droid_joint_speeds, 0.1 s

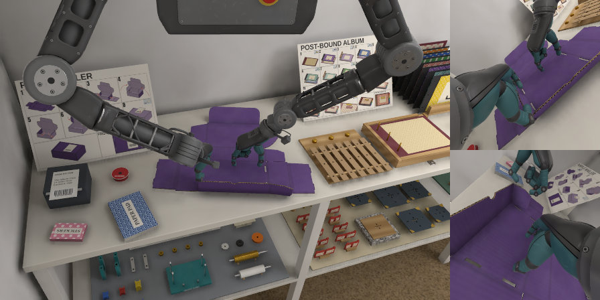R joints -2 44 -83 99 11 -19 -10, 60 -73 33, 0 0 -100, 5 100 0, 48, tips 16 4 125, 15 90 125, 6 44 74, -10 40 66. L joints -44 31 -61 98 -85 -49 99, -18 72 80, 9 -2 -100, -95 31 -9, 28, tips 16 -18 106, 16 -77 107, 6 -44 74, -10 -40 66. Torso joints 764. Base. Camera -860 83 908, 75 -6 -66, -6 -100 3

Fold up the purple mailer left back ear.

[0.05, -0.09, -0.05, -0.23, 0.07, 0.14, -0.04, 0.49, 0.000, 0.000, 0.000, 0.000, 0.000, 0.000, 0.000, 0.000, 0.000, 0.000, 0.000, 0.000, 0.11, 0.31, 0.08, 0.40, 0.81, 0.53, -1.02, 0.71, 0.000, 0.000, 0.000, 0.000, 0.000, 0.000, 0.000, 0.000, 0.000, 0.000, 0.000, 0.000, 0.001, 0.000, 0.000, 0.00]
